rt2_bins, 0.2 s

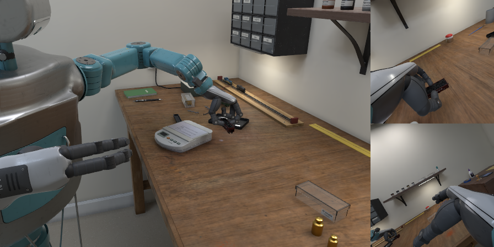R 484 -121 1045, -4 98 -19, 97 8 23, 96, tips 15 -12 123, 21 106 124, 4 106 125. L 500 447 864, 22 -25 -94, -75 -67 0, 8, tips 18 -31 106, 18 -62 109, 7 -45 63. Camera 799 -420 1255, -42 82 -38, 89 46 -1

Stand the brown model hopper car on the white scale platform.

0 128 128 128 128 128 128 0 128 128 128 128 128 128 128 128 128 102 132 128 127 127 101 255 128 128 128 128 128 128 128 128 128
